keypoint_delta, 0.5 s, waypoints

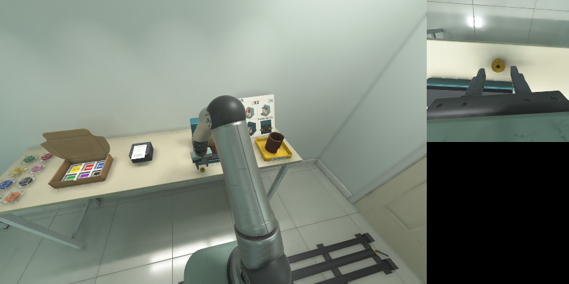R -65 690 532, 0 100 1, -94 0 -34, 46. Base. Head -11 43. Camera 742, 0 68 73, 100 0 0

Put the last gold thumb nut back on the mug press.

R500538500498500501499499499 B500500500
